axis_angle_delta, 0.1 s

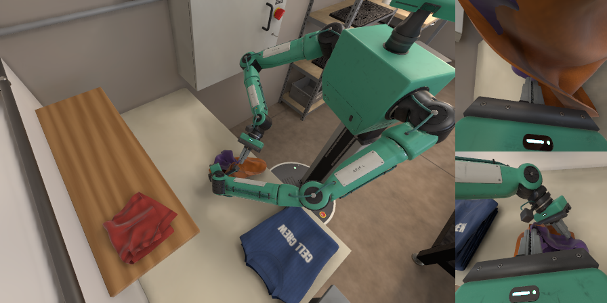R 546 -11 943, 64 51 -57, 62 -79 -1, 3. L 644 -74 823, -16 -75 -64, -17 66 -73, 2. Base. Camera 818 473 1776, -22 -54 -81, -95 31 5

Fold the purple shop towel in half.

right position: 0.0 0.0 0.0; rotation: -0.52 -0.54 0.66 0.1; gripper: 0.1
left position: 0.1 0.0 0.1; rotation: 0.30 0.95 -0.09 0.1; gripper: 0.0
base: 0.0 0.0 0.0
